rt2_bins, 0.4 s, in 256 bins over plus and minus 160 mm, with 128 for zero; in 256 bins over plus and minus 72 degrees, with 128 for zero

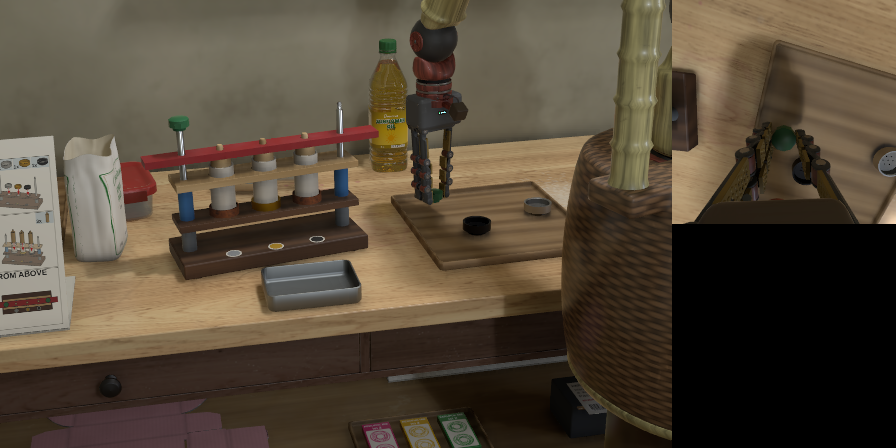R 599 66 72, -2 0 -100, 4 -100 0, 32. Camera -885 1020 742, 82 -42 -39, -46 -89 -3

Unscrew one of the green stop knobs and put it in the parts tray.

0 128 126 115 128 128 126 209
